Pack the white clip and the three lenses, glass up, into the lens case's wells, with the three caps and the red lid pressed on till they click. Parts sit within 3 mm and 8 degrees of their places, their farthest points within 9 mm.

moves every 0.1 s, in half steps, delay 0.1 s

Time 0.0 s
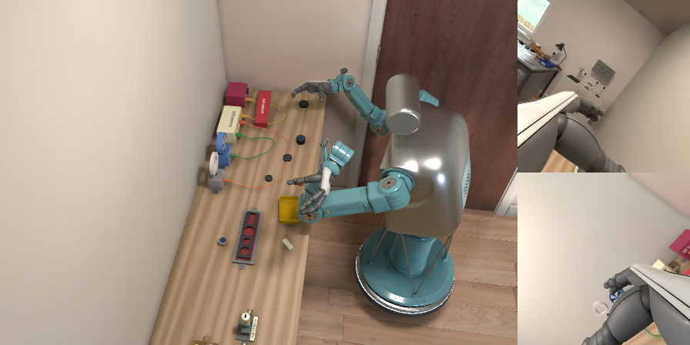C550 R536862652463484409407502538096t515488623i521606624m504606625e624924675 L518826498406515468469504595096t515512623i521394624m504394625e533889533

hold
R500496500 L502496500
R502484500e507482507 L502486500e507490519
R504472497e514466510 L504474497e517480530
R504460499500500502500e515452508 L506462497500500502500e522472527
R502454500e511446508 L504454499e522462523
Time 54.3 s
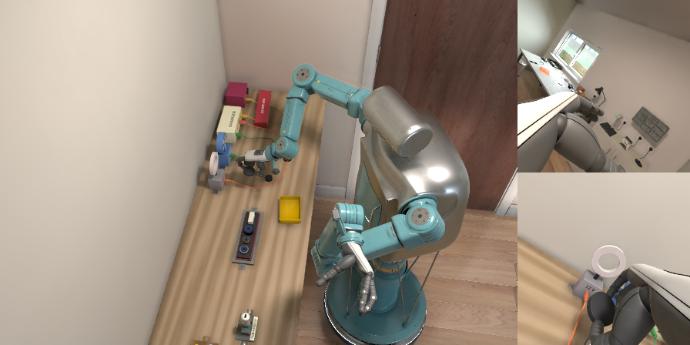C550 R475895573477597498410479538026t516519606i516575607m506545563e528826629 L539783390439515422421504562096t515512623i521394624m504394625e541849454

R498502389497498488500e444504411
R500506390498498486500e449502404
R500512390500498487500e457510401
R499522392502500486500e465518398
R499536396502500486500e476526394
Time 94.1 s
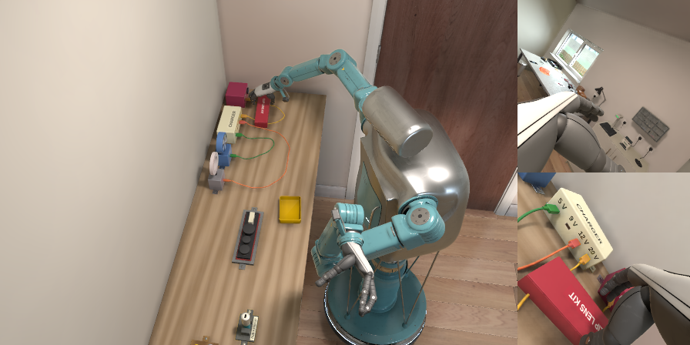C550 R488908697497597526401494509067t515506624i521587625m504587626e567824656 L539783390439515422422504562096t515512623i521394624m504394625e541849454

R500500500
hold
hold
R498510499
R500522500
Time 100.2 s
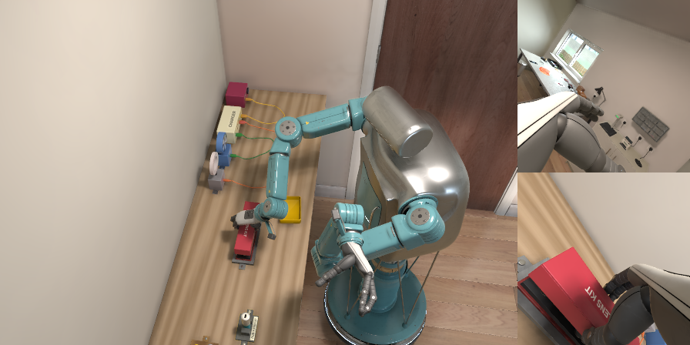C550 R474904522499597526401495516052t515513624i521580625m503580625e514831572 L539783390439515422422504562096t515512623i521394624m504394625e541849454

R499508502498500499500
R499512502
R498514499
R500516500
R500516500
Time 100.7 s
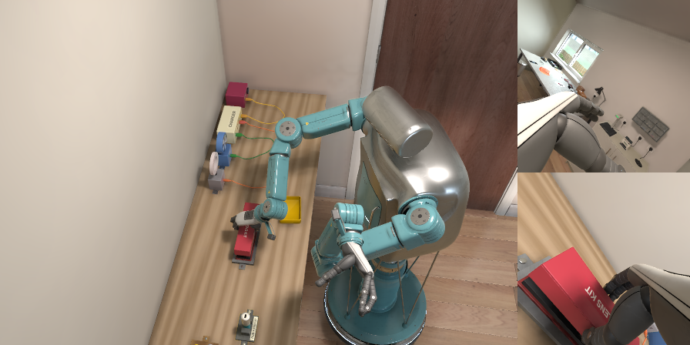C550 R474907522499597525401495516052t515513624i521580625m503580625e514833572 L539783390439515422422504562096t515512623i521394624m504394625e541849454

R500512500
R500508500
R500504500
R500502500
hold
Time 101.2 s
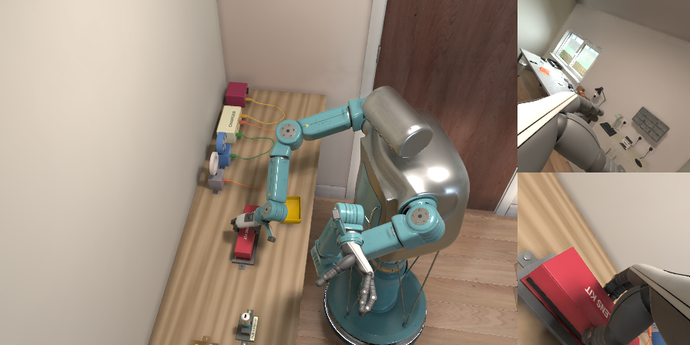C550 R474909522499597525401495516052t515513624i521580625m503580625e515835572 L539783390439515422422504562096t515512623i521394624m504394625e541849454

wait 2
R500504500
R501508498
R501512498
R500512500
R502512501
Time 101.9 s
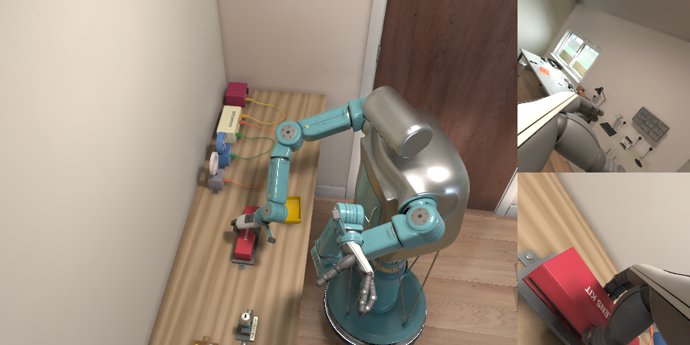C550 R474911522499597525401495516052t515513624i521579625m503580625e515836571 L539783390439515422422504562096t515512623i521394624m504394625e541849454

R500500500
hold
R499500502
hold
hold
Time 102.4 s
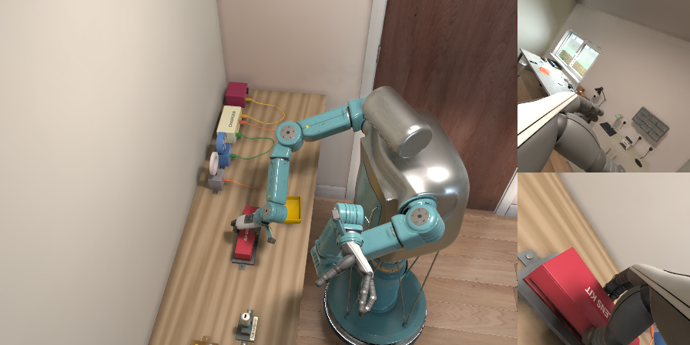C550 R474911522500597525401495516052t515513624i521579625m503580625e515836571 L539783390439515422422504562096t515512623i521394624m504394625e541849454

hold
R500494500
R502490501
R502492501
hold
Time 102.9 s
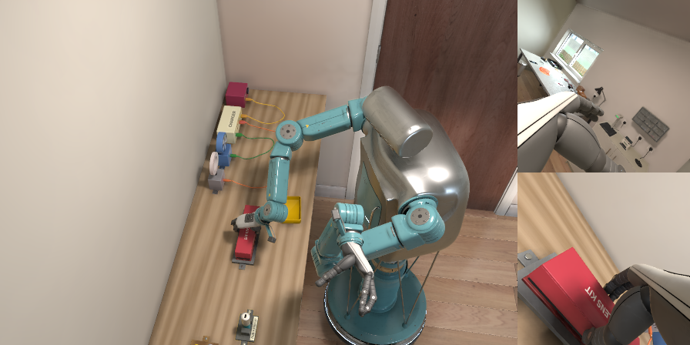C550 R474909522499597525401495516052t515513624i521579625m503580625e515835572 L539783390439515422422504562096t515512623i521394624m504394625e541849454

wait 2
R498504499498500499500
R499508497
R499512497
R501512498
R500510500
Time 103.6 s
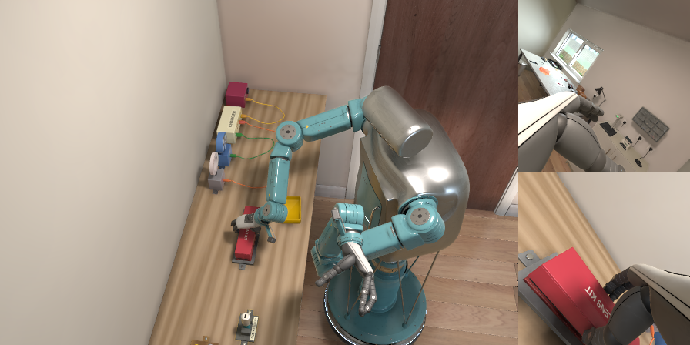C550 R474911522500597525401496516052t515513624i521579625m503580625e515837571 L539783390439515422422504562096t515512623i521394624m504394625e541849454

R500508500t502525495i500483497m501491498
Rt501509499i500494499m500497499
Rt500499500i500501500m500501500
Rt500499500m500501500
Rt500499500i500502500m500502500
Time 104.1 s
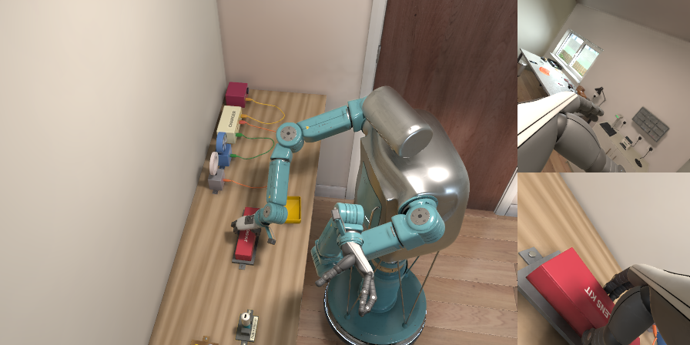C550 R474913522500597524401496516055t515511624i521581625m503582625e515837571 L539783390439515422422504562096t515512623i521394624m504394625e541849454

Rt500498500i500502500m500502500
Rt500494500i500506500m500506500
Ri500506500
Rt500497500i500503500m500503500
hold
Rt501501500m501499500
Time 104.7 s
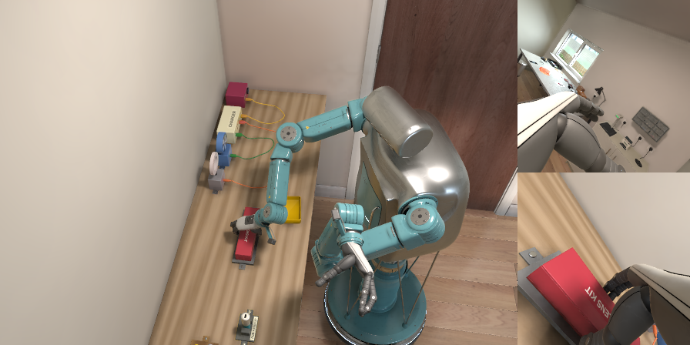C550 R474913522500597524401496516066t515506624i521587625m504587625e515837571 L539783390439515422422504562096t515512623i521394624m504394625e541849454

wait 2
R499488502t500501500
R499474502
R493466501
R483466503
R468480507
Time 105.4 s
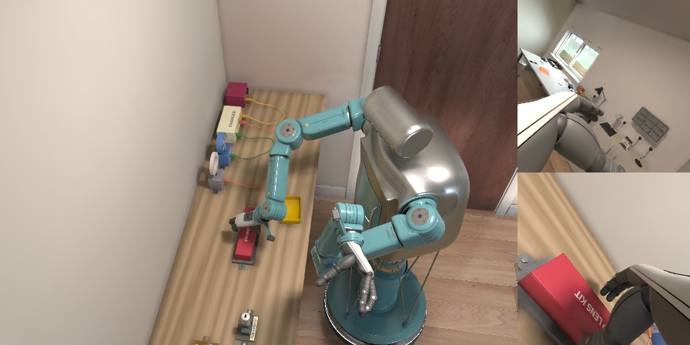C550 R472906522500597524401496516065t515507624i521587625m504587625e514834573 L539783390439515422422504562096t515512623i521394624m504394625e541849454

R458494510
R464502508
R476504504
R488506501
R496510500e501498494
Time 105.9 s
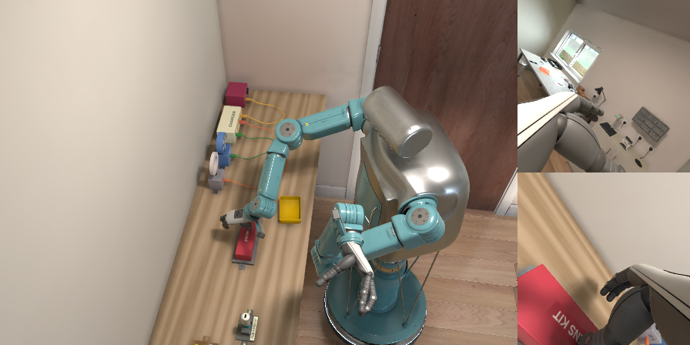C550 R464906524500597524401496516065t515507624i521587625m504587625e515834572 L539783390439515422422504562096t515512623i521394624m504394625e541849454

R500516500
R500520500
R501526503
R502532505
R504532506502500501500t505502501
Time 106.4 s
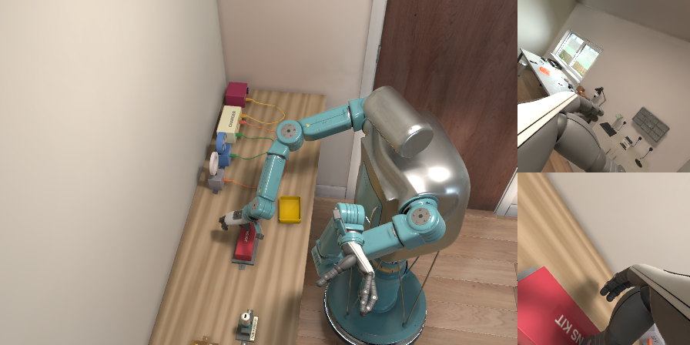C550 R464907523501597524401497516067t511505623i521587625m504587625e515834571 L539783390439515422421503562096t515512623i521394624m504394625e541849454

Rt506503501
Rt508503502
hold
R503524508t509503502
R503510508t510503501
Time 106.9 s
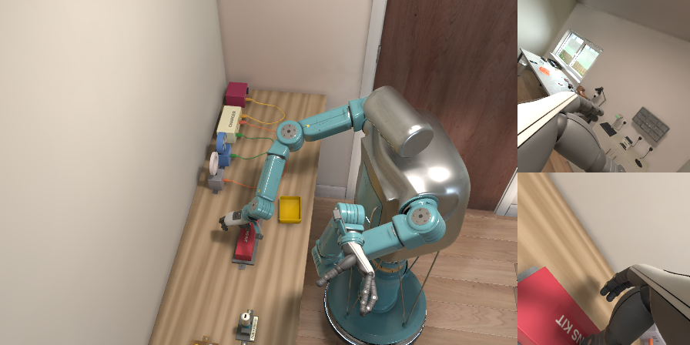C550 R464907523502597524401498516066t511506624i521587625m504587625e515834571 L539783390439515422422503562096t515512623i521394624m504394625e541849454

R504494506t510503501
R503476503498498508500t509503500
R501458503496498509500t505502500
R502446505489498515500t497499499
R504438511480496519500t494498499e491462562
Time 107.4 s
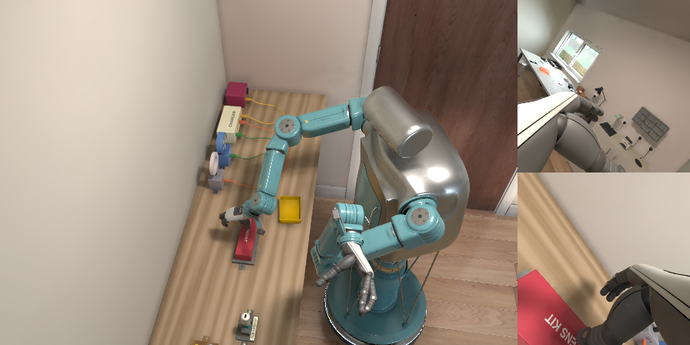C550 R464899524496598520401493515063t521509625i521587625m504587625e513830577 L539783390439515422421504562096t515512623i521394624m504394625e541849454

R506426520474494523500e494456581
R508416535474494523500e501458593
R514418557480496519500e511462602
R518432576486496516500e521466608
R521458593493498510500e530478608
